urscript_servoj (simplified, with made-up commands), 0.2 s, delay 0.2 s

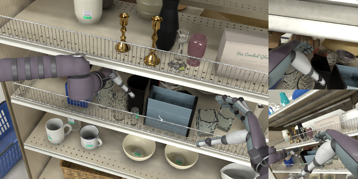R joints 37 -4 -4 116 82 66 -69, 483 -303 1104, 37 83 -41, 90 -21 39, 114, tips 15 -24 137, 21 109 141, 4 109 141, -13 110 136, -28 111 118. L joints 33 64 71 97 39 -44 -57, 748 -14 945, 47 -60 -64, -88 -39 -28, 111, tips 15 21 139, 21 -106 141, 4 -105 140, -13 -106 136, -28 -108 120. Torso joints 460. Camera -98 -236 1677, 73 18 -66, 28 -96 6
right: servoj([0.6400, -0.0677, -0.0696, 2.0233, 1.4241, 1.1520, -1.2050])
right: rq_move(0)
right: set_thumb([0.015, -0.024, 0.137])
right: set_index([0.021, 0.109, 0.141])
right: set_middle([0.004, 0.109, 0.141])
right: set_ring([-0.013, 0.110, 0.136])
right: set_little([-0.028, 0.111, 0.118])
left: servoj([0.5738, 1.1191, 1.2398, 1.6947, 0.6807, -0.7756, -0.9955])
left: rq_move(6)
left: set_thumb([0.015, 0.021, 0.139])
left: set_index([0.021, -0.106, 0.141])
left: set_middle([0.004, -0.105, 0.140])
left: set_ring([-0.013, -0.106, 0.136])
left: set_little([-0.028, -0.108, 0.120])
set_torso([0.460])

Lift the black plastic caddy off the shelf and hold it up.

right: servoj([0.6404, -0.0675, -0.0702, 2.0237, 1.4242, 1.1531, -1.2057])
left: servoj([0.4902, 1.2207, 1.2072, 1.6231, 0.5910, -0.8461, -0.9703])
left: set_ring([-0.012, -0.106, 0.136])
